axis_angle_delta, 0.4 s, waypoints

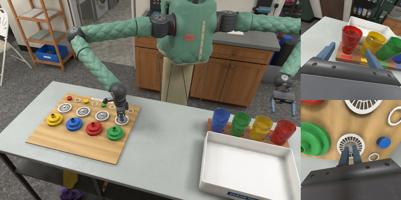R 547 -559 34, 0 0 -100, -100 1 0, 13. L 766 317 153, 85 -39 -34, -42 -91 0, 92. Base. Camera 1441 -554 987, -73 14 -67, 18 98 1

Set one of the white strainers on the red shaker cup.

right position: 0.0 0.0 4.0; rotation: 0.54 0.79 0.31 0.2; gripper: 0.8
left position: 0.0 0.1 0.0; rotation: -0.37 0.92 0.16 0.1
